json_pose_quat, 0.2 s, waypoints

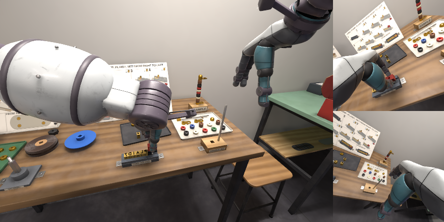R 658 -217 283, 0 0 -100, 100 0 0, 119, tips 21 -14 152, 30 130 154, 6 130 155. L 669 67 72, 6 2 -100, -94 -34 -6, 4, tips 21 -41 153, 24 -74 155, 9 -56 79. Camera 267 2 424, 88 2 -48, 3 -100 0
{"right": {"position": [0.658, -0.217, 0.283], "rotation": [0.000, 0.707, 0.707, 0.000], "gripper": 0.119, "thumb": [0.021, -0.014, 0.152], "index": [0.030, 0.130, 0.154], "middle": [0.006, 0.130, 0.155]}, "left": {"position": [0.669, 0.067, 0.072], "rotation": [0.026, -0.818, 0.574, -0.017], "gripper": 0.004, "thumb": [0.021, -0.041, 0.153], "index": [0.024, -0.074, 0.155], "middle": [0.009, -0.056, 0.079]}}

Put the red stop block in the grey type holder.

{"left": {"position": [0.669, 0.068, 0.066], "rotation": [0.024, -0.817, 0.575, -0.014], "gripper": 0.001, "thumb": [0.022, -0.050, 0.151], "index": [0.026, -0.064, 0.152], "middle": [0.009, -0.055, 0.080]}}
